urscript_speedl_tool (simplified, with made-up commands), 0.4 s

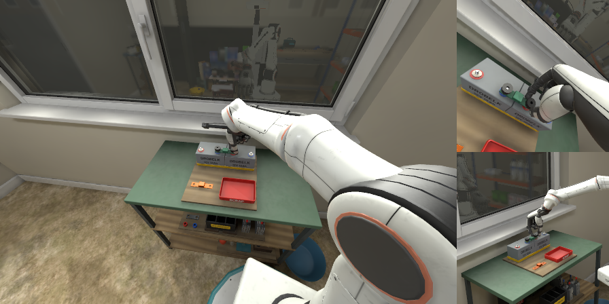R 25 504 561, 0 100 -1, 12 1 99, 1, tips 7 51 176, 36 83 177, 9 63 113, -14 57 101, -30 55 90. Camera 644, 0 69 73, 100 0 0

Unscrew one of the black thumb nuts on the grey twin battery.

speedl(in_tool([-0.001, 0.000, 0.000, 0.00, 0.00, 0.00]), a=5)
rq_move(248)
set_thumb([-0.030, -0.048, 0.008])
set_index([0.023, 0.044, 0.012])
set_middle([0.000, 0.000, 0.000])
set_ring([0.000, 0.000, 0.000])
set_little([0.000, 0.000, 0.000])
